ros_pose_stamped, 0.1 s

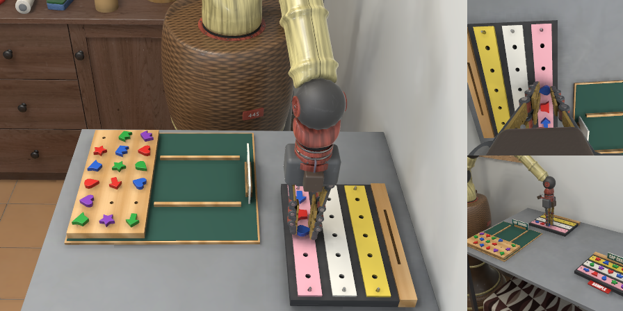R 712 -107 55, -1 -1 -100, -35 -93 1, 23. Base. Camera 1393 -511 871, -72 28 -64, 35 94 1
pose: {position: {x: 0.7119, y: -0.1065, z: 0.0552}, orientation: {x: 0.984, y: -0.180, z: -0.003, w: 0.004}}
gripper: {position: 0.0232}
base: {forward: 0.0000, left: 0.0000, turn_left: 0.000}

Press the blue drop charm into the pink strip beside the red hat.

pose: {position: {x: 0.7117, y: -0.1066, z: 0.0516}, orientation: {x: 0.984, y: -0.181, z: -0.002, w: 0.004}}
gripper: {position: 0.0140}
